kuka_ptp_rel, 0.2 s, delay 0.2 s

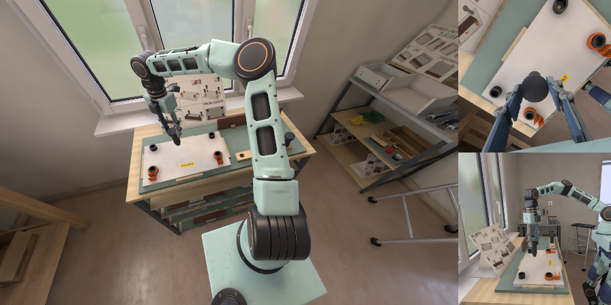R joints 17 55 70 81 -52 79 -89, 555 206 189, 0 0 -100, -61 -79 0, 50. Torso joints 426. Base. Head -17 52. Camera -8 113 676, 59 -18 -79, -30 -95 0

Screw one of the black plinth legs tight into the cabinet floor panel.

PTP_REL {A1 -4.35, A2 2.30, A3 -0.09, A4 -5.89, A5 -1.13, A6 2.55, A7 -8.40}
GRIP(39.8)
